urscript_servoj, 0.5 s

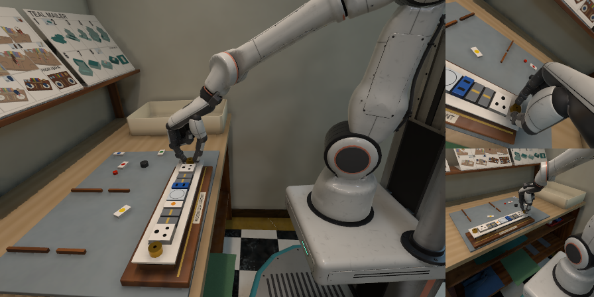R joints 23 -17 135 7 31 -29, 485 -130 83, 0 0 -100, 98 -22 0, 6, tips 21 47 176, 23 86 178, 9 63 92, -14 58 82, -31 58 74. Torso joints 362. Base. Camera 371 519 429, 1 -90 -45, -100 2 -6
servoj([0.4004, -0.2954, 2.3540, 0.1157, 0.5348, -0.5088])
rq_move(243)
set_thumb([0.021, 0.047, 0.176])
set_index([0.023, 0.086, 0.178])
set_middle([0.009, 0.063, 0.092])
set_ring([-0.014, 0.058, 0.082])
set_little([-0.031, 0.058, 0.074])
set_torso([0.362])
set_base([0.000, 0.000, 0.0000])

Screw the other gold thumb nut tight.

servoj([0.2632, -0.3141, 2.3699, -0.4858, 0.5609, 0.3723])
rq_move(255)
set_thumb([0.024, 0.068, 0.169])
set_index([0.026, 0.063, 0.170])
set_middle([0.009, 0.063, 0.090])
set_ring([-0.015, 0.060, 0.079])
set_little([-0.030, 0.059, 0.073])
set_base([0.000, 0.000, 0.0001])
